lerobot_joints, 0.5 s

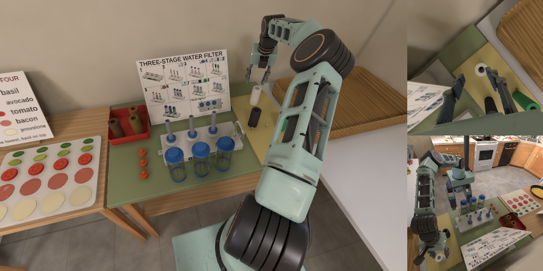R joints 45 63 41 54 -40 60 15, 681 -336 163, 23 -10 -97, -43 -90 -1, 61. Torso joints 384. Base. Head -15 52. Camera -7 115 714, 60 -16 -78, -26 -96 0
{"j1.pos": 44.6, "j2.pos": 62.6, "j3.pos": 40.6, "j4.pos": 53.5, "j5.pos": -40.4, "j6.pos": 60.0, "j7.pos": 15.2, "grip.pos": 44, "t1.pos": 384.0, "forward.pos": 0.0, "left.pos": 0.0, "turn_left.pos": 0.0, "pan.pos": -15.3, "tilt.pos": 51.6}

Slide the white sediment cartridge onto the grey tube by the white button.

{"j1.pos": 44.6, "j2.pos": 64.7, "j3.pos": 39.3, "j4.pos": 51.2, "j5.pos": -40.8, "j6.pos": 58.5, "j7.pos": 15.1, "grip.pos": 44, "t1.pos": 384.1, "forward.pos": -0.1, "left.pos": 0.0, "turn_left.pos": 0.0, "pan.pos": -15.2, "tilt.pos": 51.5}
